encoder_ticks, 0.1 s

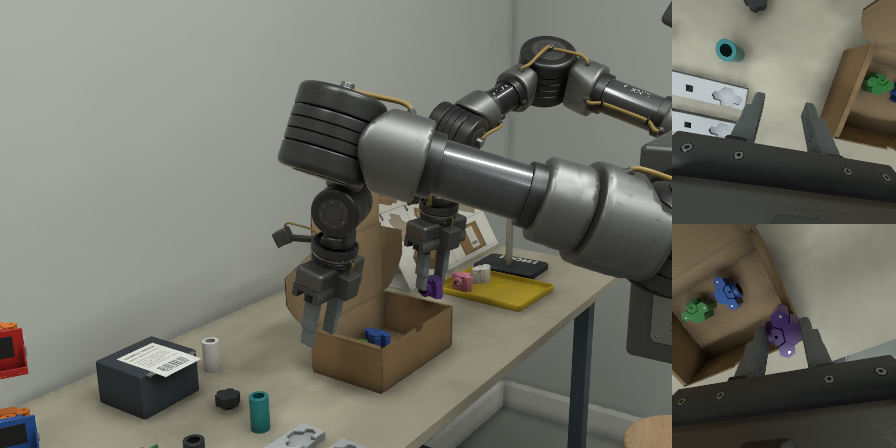R joints 112 4 -116 94 -67 13 12, 549 -61 127, 13 -4 -99, -23 -97 0, 36. L joints 113 34 -117 108 -67 1 -17, 563 252 137, 24 0 -97, 0 -100 0, 44. Torso joints 674. Base. Camera -123 1111 607, 58 -77 -27, -80 -60 -3
3321,2094,732,3113,1288,2192,2183,36,3338,2430,719,3277,1285,2060,1855,44,674,0,0,2048

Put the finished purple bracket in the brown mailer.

3310,1991,739,2997,1288,2229,2126,26,3338,2430,720,3277,1285,2060,1855,44,674,0,0,2048
